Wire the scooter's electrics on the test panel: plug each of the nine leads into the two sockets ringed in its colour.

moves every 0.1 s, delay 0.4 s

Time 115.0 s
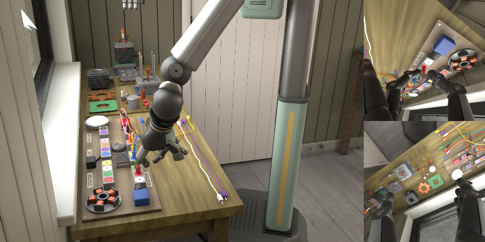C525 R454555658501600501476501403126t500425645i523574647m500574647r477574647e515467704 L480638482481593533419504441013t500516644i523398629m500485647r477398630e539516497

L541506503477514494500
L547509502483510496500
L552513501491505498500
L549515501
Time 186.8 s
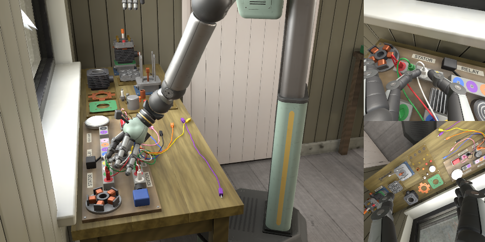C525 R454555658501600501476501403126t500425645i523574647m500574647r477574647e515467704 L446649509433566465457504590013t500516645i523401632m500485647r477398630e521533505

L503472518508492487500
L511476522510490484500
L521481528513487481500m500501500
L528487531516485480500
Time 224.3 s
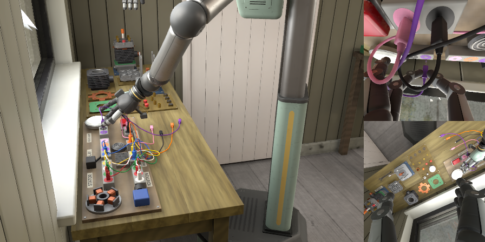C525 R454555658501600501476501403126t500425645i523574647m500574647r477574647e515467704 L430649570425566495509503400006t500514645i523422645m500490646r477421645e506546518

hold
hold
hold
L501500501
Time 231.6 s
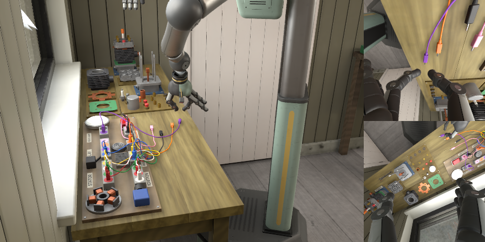C525 R454555658501600501476501403126t500425645i523574647m500574647r477574647e515467704 L499651606501594534400500500014t500516645i523397629m500485647r477401632e503541519

hold
L501500501
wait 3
L501505499506501500500t500503500m500497500
L500512498512502500500
L500518496517502501500
L500520497520502501500
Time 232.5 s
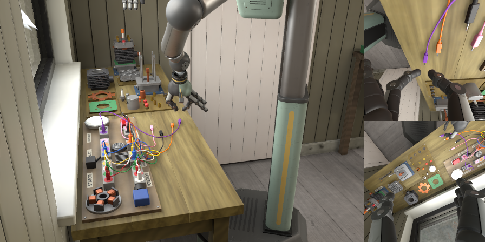C525 R454555658501600501476501403126t500425645i523574647m500574647r477574647e515467704 L499651607501594534400500500014t500516645i523397629m500485647r477401632e503541519

L501521497518502501500
L500520498514502501500
L501516500508501501500
L501512501
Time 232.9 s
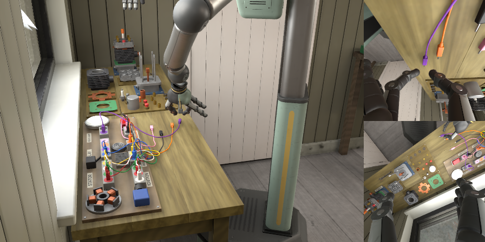C525 R454555658501600501476501403126t500425645i523574647m500574647r477574647e515467704 L499658606502584555400500503019t500519645i523397629m500482647r477401632e510543514

L501506500
Lt500501500
hold
Lt500501500
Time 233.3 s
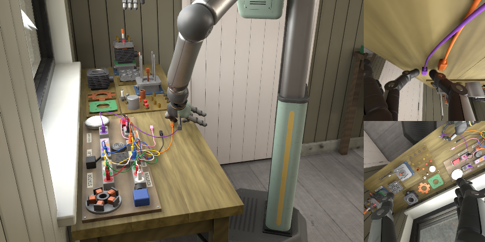C525 R454555658501600501476501403126t500425645i523574647m500574647r477574647e515467704 L498665606502575566400499505019t500519645i523397629m500482647r477401632e511548516

Lt500499500m500501500r500497497
Lt500496500m500504500
L501503499
Lt500495500
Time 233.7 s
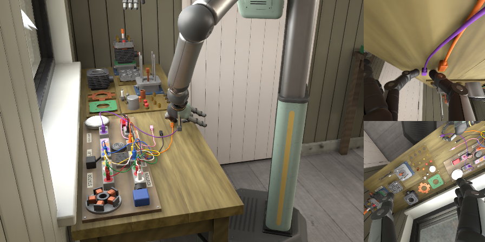C525 R455555658500600501476501403126t500425645i523574647m500574647r477574647e515467704 L498665606502575566400498505019t500519645i523397629m500482646r477401632e511548516

Lt500495500m500505500
Lt500495500m500505500
Lm500505500
Lt500495498i500501501m500506498
Lt500485493i500505504m500521490r500499499
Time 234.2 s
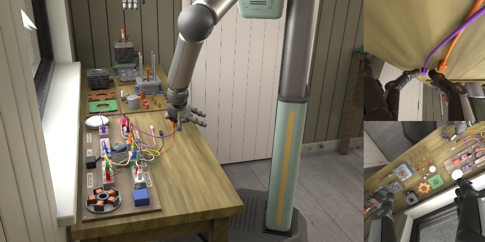C525 R454555658501600501476501403126t500425645i523574647m500574647r477574647e514467704 L498665606502575566400498505016t500517645i523397629m500484646r477401633e511548516

Lt500476487i500506505m500532480r500502501
Lt500475487i500506505m500533480r500505504
Lt500475487i500506505m500533479r500505504
Li500506505m500534479r500504503
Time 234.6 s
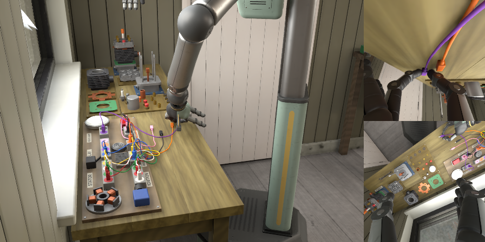C525 R454555658501600501476501403126t500425645i523574647m500574647r477574647e515467704 L498665606501575566400498505010t500515645i523397629m500487647r477401633e511548516

Li500507505m500534478
Li500507504r500502501
Li500507504r500502501
Li500507504
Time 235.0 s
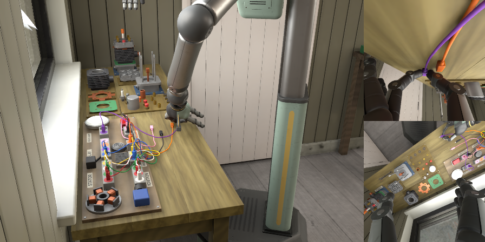C525 R454555658501600501476501403126t500425645i523574647m500574647r477574647e515467704 L498665606501575566400498505005t500513644i523404634m500490645r477408638e511548516

L504500499i500507504r500503502
L503492499i500507504r500504503
L499480500
L495466500495500500500t500481491i500505502m500528485r500502501
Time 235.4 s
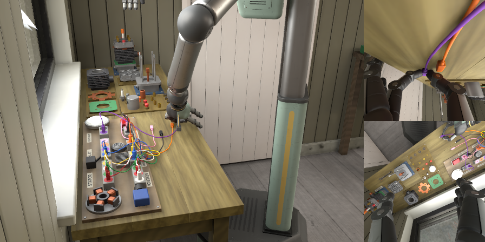C525 R454555658501600501476501403126t500425645i523574647m500574647r477574647e515467704 L498665606501575566400498505005t500513644i523412640m500490645r477411640e511548516

L492457498491501500500t500487495i500504502m500520491r500499499
L485454492486501500500t500488495m500517492
L479456484483500500500t500485494m500522489r500496497e496472495
L473463476480500500500t500483492i500501500m500526486r500495497
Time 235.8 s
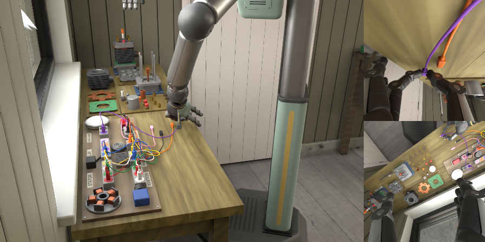C525 R454555658501600501476501403126t500425645i523574647m500574647r477574647e515467704 L498661605502576565400498505005t500512644i523419644m500490645r477414642e512546514

L470472470478500500500t500480490m500529483
L469480468477500500500t500478488i500500499m500532480
L468483467476501500500t500476487m500535477r500496497
L469485467476505501500
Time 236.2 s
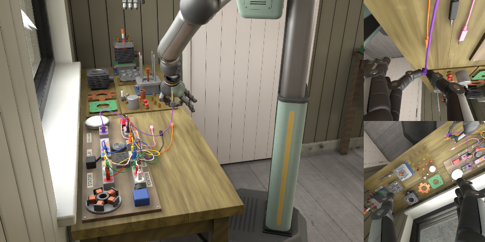C525 R454555658501600501476501403126t500425645i523574647m500574647r477574647e515467704 L491643601502587550400499505006t500513644i523423646m500489646r477417644e513534510

L470487468476510502500i500499500
L471490469477514503500e469492528
L473492470477517503500e471487526
L475494470478520505500e474485527
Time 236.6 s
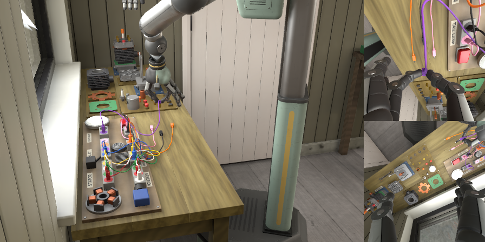C525 R454555658501600501476501403126t500425645i523574647m500574647r477574647e515467704 L478634587502598520400500506005t500512644i523424645m500489646r477414642e505528513

L475496469479521507500e479484523
L476497469481522508500e487489515
L477498469482523509500
L477499469483523510500
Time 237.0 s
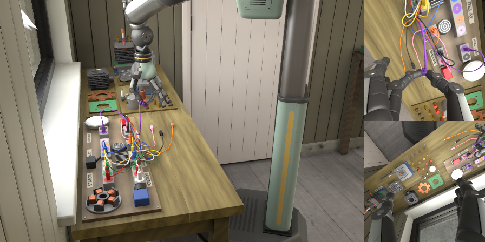C525 R454555658501600501476501403126t500425645i523574647m500574647r477574647e515467704 L465629572498599487403501525005t500512644i523422645m500489646r477416643e494524523

L477501468485524511500
L476504467488523512500e524511473
L477508468489522513500e533514466
L483514473491518512500e532513472
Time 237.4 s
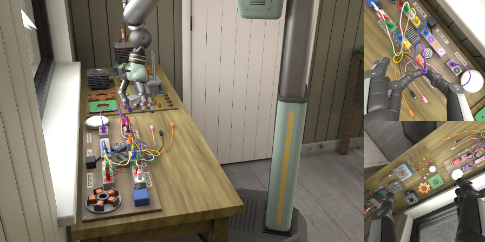C525 R454555658501600501476501403126t500425645i523574647m500574647r477574647e515467704 L453628558479591464417503555005t500512644i523422645m500489646r477416643e489520529

L490520481493514510500
L493524488495512508500
L496528494496510507500e502513500
L499529498498508506500e498519505
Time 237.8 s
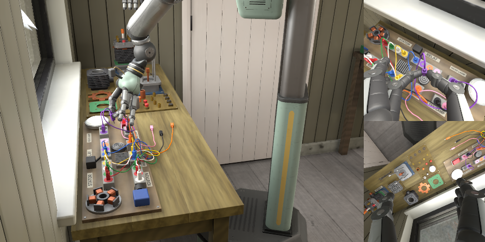C525 R454555658501600501476501403126t500425645i523574647m500574647r477574647e515467704 L442630544451578460440504580005t500512644i523422645m500489646r477417643e498523519

L502525499499504503500e498518505
L501517500e498515505
L502508501t500480490i500501500m500531481r500495497e499509503
L502502501t500486494i500503501m500524488r500496498
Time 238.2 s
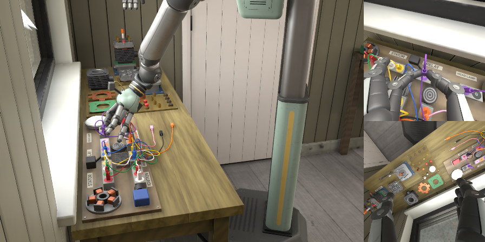C525 R454555658501600501476501403126t500425645i523574647m500574647r477574647e515467704 L437642538435567464455505589005t500512644i523422645m500489646r477417643e503530516

Lt500491496m500517492
Li500501500
Lt500490496i500499500r500494496
Lr500493495
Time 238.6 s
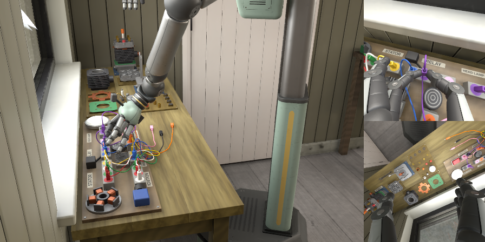C525 R454555658501600501476501403126t500425645i523574647m500574647r477574647e515467704 L437648538433566465457505590005t500512644i523423645m500489646r477416643e503533517

Lr500493495
Lr500494496
L501498501r500494496
Lr500495496
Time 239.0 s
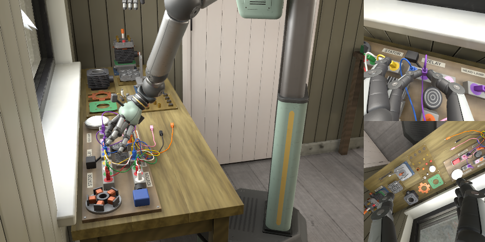C525 R454555658501600501476501403126t500425645i523574647m500574647r477574647e515467704 L438648538433566465457505590006t500513644i523424646m500489646r477411640e503534517

Lr500495495
hold
hold
hold
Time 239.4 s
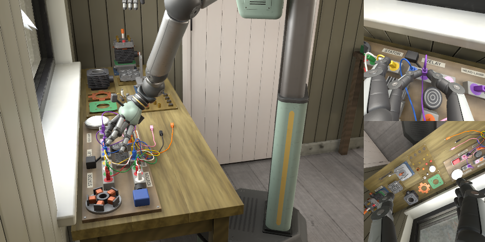C525 R454555658501600501476501403126t500425645i523574647m500574647r477574647e515467704 L437648538433566465457504590006t500513644i523423646m500489646r477404635e503534517

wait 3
L502499500
hold
hold
L501491501500496500500t500498499i500488494m500507497r500493494
L501484502500492500500t500497499i500476485m500506498r500494495e506503496
L501484502500487500500t500492497i500483490m500513495r500497498
L500487502500484501500t500487495i500497498m500518492r500503502
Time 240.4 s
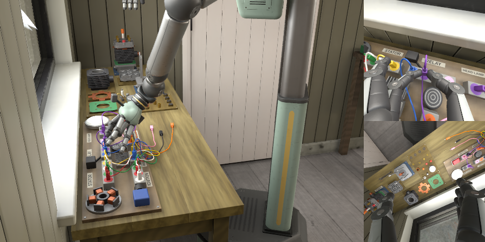C525 R454555658501600501476501403126t500425645i523574647m500574647r477574647e515467704 L438648538433566465457505590006t500513644i523423646m500489646r477404635e503534517

L499487502500482501500t500486494i500507504m500521490r500507505
L497491502500480500500t500484492i500507504m500524487
L496497503500478500500t500482491i500507504m500528484r500507505
L496502505500477500500t500479489i500507504m500531481r500507504
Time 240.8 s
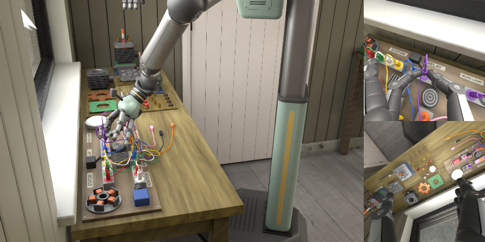C525 R454555658501600501476501403126t500425645i523574647m500574647r477574647e515467704 L438643538439566456445504583007t500514645i523405635m500489646r477401632e504535516

L499507506500479500500t500477488m500535478r500507504e471520546
L501510505500482500500t500476487i500506503m500536476r500507504e461495549
L499508502499484500500i500505503r500507504e463486546
L499507500499487500500i500504502r500507504e476494536
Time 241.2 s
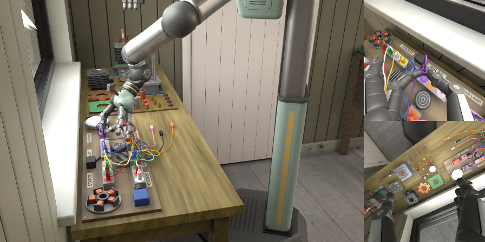C525 R454555658501600501476501403126t500425645i523574647m500574647r477574647e515467704 L436641539453566441423503564005t500512644i523413640m500489646r477409638e500547524

L500510500499491500500e489504524
L501508500t500479489i500502501m500532481r500504502
L502503500t500485493i500504501m500524487r500503501
Lt500490496m500518492r500503501
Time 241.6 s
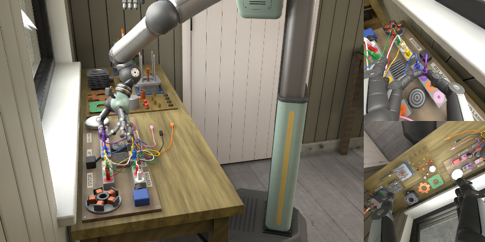C525 R454555658501600501476501403126t500425645i523574647m500574647r477574647e515467704 L436645539470565431409503542005t500512644i523420644m500489646r477417643e487548542

Li500501501
Li500499500
Lt500489495
hold
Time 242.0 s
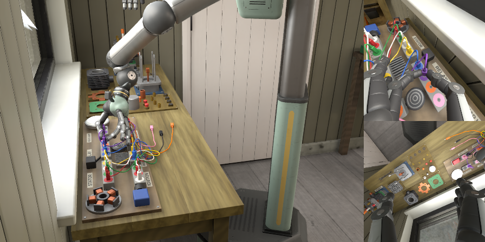C525 R454555658501600501476501403126t500425645i523574647m500574647r477574647e515467704 L436648539474565429407503537005t500512644i523424646m500489646r477422645e485550548

L501499501
hold
hold
hold
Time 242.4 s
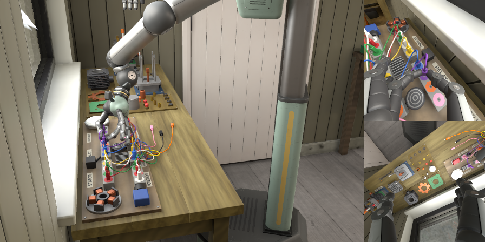C525 R454555658501600501476501403126t500425645i523574647m500574647r477574647e515467704 L435648539474565429407503537006t500513644i523424646m500489646r477423646e485550548

L502500500
L502502500
L502503500
L501503501
L501503501
L501504501
L502504500
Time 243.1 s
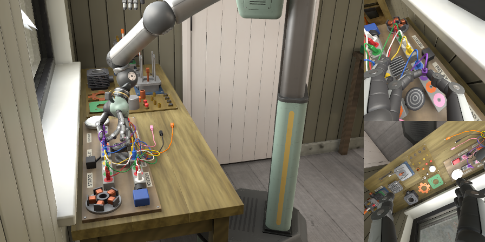C525 R454555658501600501476501403126t500425645i523574647m500574647r477574647e515467704 L436649539474565429407503537006t500513644i523424646m500489646r477423646e485550548

L502503500t500487494i500499499m500520490r500499499
L501502500501500500500t500485493m500524488
L501502500t500483492m500527485
Lt500480490m500531482r500499500
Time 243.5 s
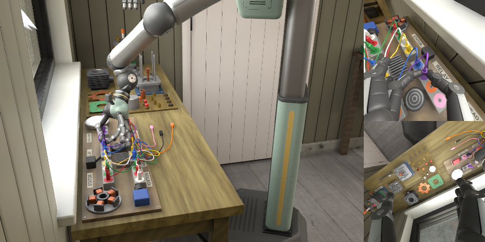C525 R454555658501600501476501403126t500425645i523574647m500574647r477574647e515467704 L435651539474565429407503537006t500513644i523424646m500489646r477423646e485551549

Lt500477487i500499500m500535477
L502503500t500476486m500537476
L502505500t500476487
L501504500
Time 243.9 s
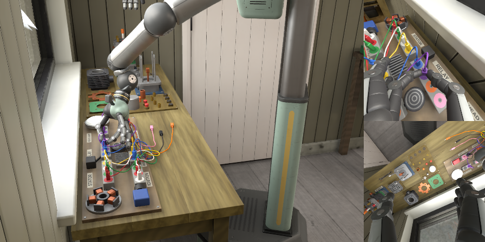C525 R455555658500600501476501403126t500425645i523574647m500574647r477574647e515467704 L435651539474565429407503537005t500512644i523423645m500489646r477423645e485551549

hold
hold
L501504500
L501507500
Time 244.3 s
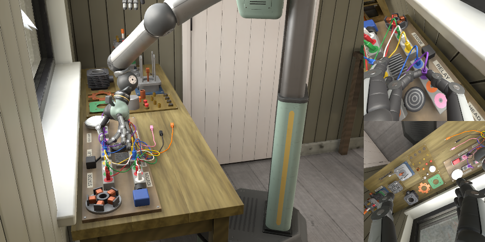C525 R454555658501600501476501403126t500425645i523574647m500574647r477574647e515467703 L436652539474565429407503537005t500511643i523422645m500489646r477422645e485552549

L501509500
L501511499
L501513498
L501515498
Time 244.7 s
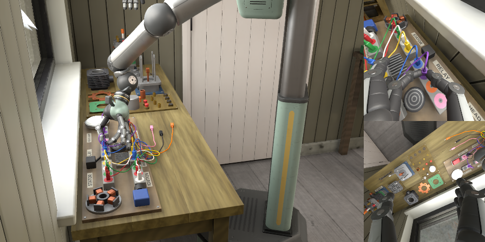C525 R455555658500600501476501403126t500425645i523574647m500574647r477574647e515467703 L435652539474565429407503537005t500511643i523422645m500489646r477422645e485552549

hold
hold
hold
L503512499
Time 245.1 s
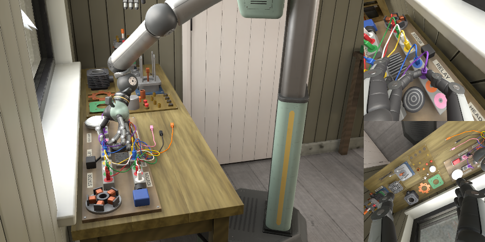C525 R455555659500600501476501403126t500425645i523574647m500574647r477574647e514467703 L435653539474565428407504537005t500511643i523422645m500489646r477421645e485553551

L503511499
L503506499
L503501500
L503499500
L503498500501500503500
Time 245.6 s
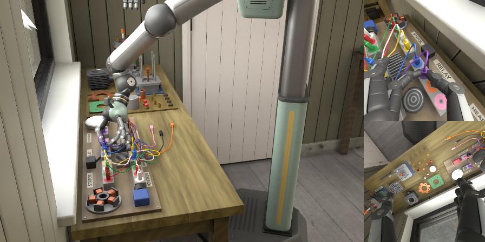C525 R455555659500600501476501403126t500425645i523574647m500574647r477574647e514468703 L435654539475565428407506537005t500511643i523422645m500489646r477420644e484553552

L503498500
hold
hold
hold
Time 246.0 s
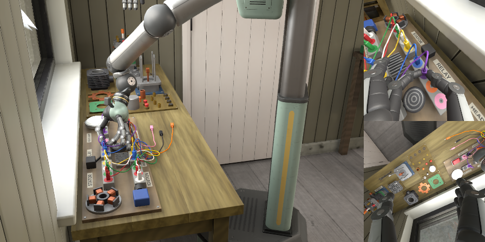C525 R454555658501600501476501403126t500425645i523574647m500574647r477574647e515468703 L435653539475566429407505537005t500511643i523422645m500489646r477421645e485552550

Lm500536476
Lt500483491i500494497m500528484r500495498
Lt500495498i500486492m500511495r500490495
Lt500504501i500481489m500498500r500480488
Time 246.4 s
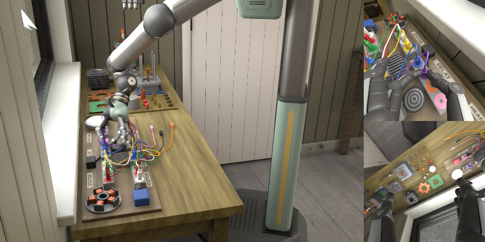C525 R454555658501600501476501403126t500425645i523574647m500574647r477574647e515467704 L435653539475565429407504537005t500512644i523422645m500489646r477421645e485552550

Lt500505501i500483489m500496501r500483489
Lt500504501i500487490m500496501r500487491
Lt500503501m500497501r500491493
L501497501m500499500r500492492
L502495503t500501500r500493493
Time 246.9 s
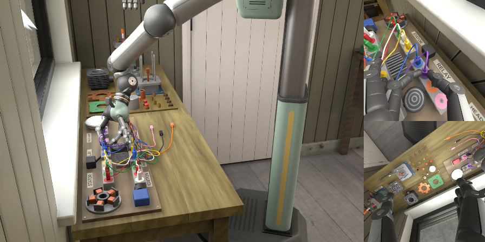C525 R454555658501600501476501403126t500425645i523574647m500574647r477574647e515467704 L436653539474565429407503537010t500515644i523404635m500487646r477407637e485552549

L503488509t500499500r500494494
L504481516501500500500t500499500r500493493e490486508
L503472524505498498500e481466513
L502466529510495496500e480454510
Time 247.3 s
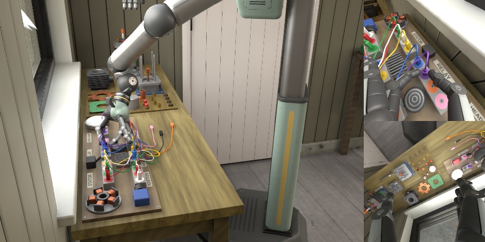C525 R454555658501600501476501403126t500425645i523574647m500574647r477574647e515467704 L436653539474565429407503537015t500517645i523402633m500485647r477399630e485552549

L502462526516492495500r500497496e488449495
L503462523522490493500r500497496e498451480
L510466520525488492500r500499499e510464467
L519473517527488493500r500501501e521477456
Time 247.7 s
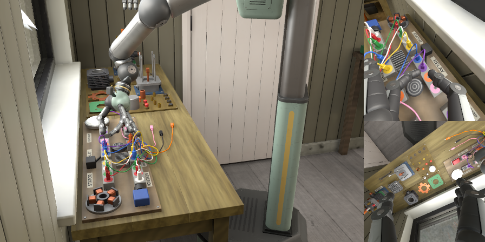C525 R454555658501600501476501403126t500425645i523574647m500574647r477574647e515467704 L436644547475569432407502536014t500516645i523402633m500485647r477395627e481545551

L527484515528488495500e528488453
L532492514529489496500
L534496514529489497500
L535498514529489498500
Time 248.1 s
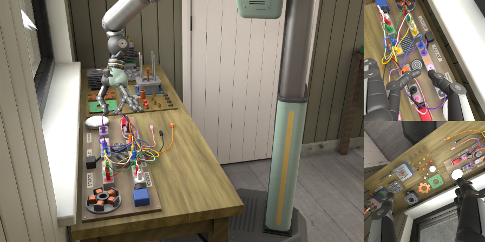C525 R454555658501600501476501403126t500425645i523574647m500574647r477574647e515467704 L440630557491589456403502523014t500516645i523402633m500485647r477397629e480525543

L537500516528489500500
L539501518526489501500
L540504522522491501500
L542508527516494501500
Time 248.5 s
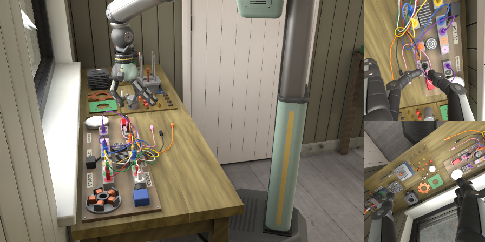C525 R454555658501600501476501403126t500425645i523574647m500574647r477574647e514467704 L453627563501600495400501506014t500516645i523402633m500485647r477398630e495522522

L541515534509497501500
L538521539
L532526539
L527528534
